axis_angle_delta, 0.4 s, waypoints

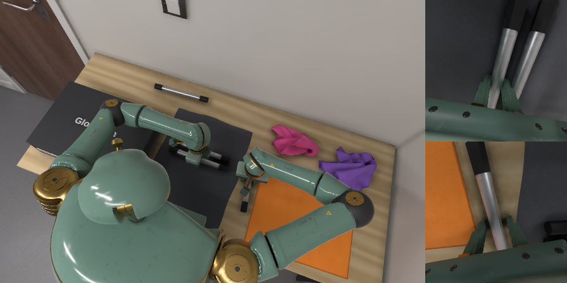R 405 -216 813, 1 0 -100, -15 99 0, 38. L 414 -10 816, 1 -1 -100, 100 -1 1, 21. Base. Camera 61 -181 1838, 39 13 -91, 36 -93 2

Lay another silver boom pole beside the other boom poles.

right position: 0.0 0.0 0.0; rotation: -0.64 -0.68 -0.36 0.2; gripper: 2.6
left position: 0.0 0.0 0.1; rotation: 0.24 -0.14 0.96 0.3; gripper: 3.6
base: 0.0 0.0 0.0
